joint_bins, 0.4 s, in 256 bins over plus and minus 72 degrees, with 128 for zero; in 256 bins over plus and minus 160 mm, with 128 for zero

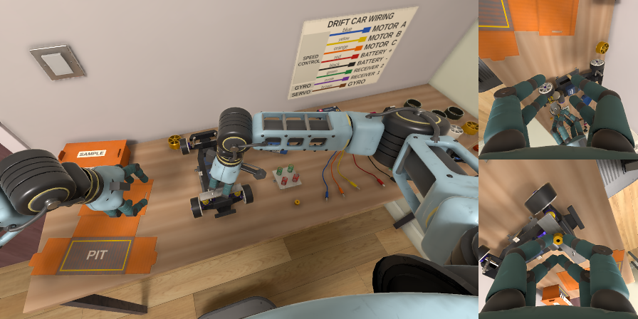R joints 68 38 -84 110 -112 80 108, 434 -72 135, 10 14 -99, -81 59 0, 11, tips 19 -13 131, 19 13 130, -19 4 131, -19 -7 131. L joints 43 56 -51 132 -124 80 48, 436 133 202, 37 -27 -89, 87 -23 43, 36, tips 19 26 131, 19 -26 131, -19 -26 131, -19 26 131. Torso joints 764. Base. Head -17 53. Camera 125 -22 656, 58 -18 -80, -29 -96 0

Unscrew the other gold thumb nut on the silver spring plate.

133 126 124 121 146 130 32 0 128 128 128 128 128 128 128 128 128 128 128 128 128 128 128 128 128 128 128 82 128 128 128 128 128 128 128 128 128 128 128 128 129 128 128 128 128 128
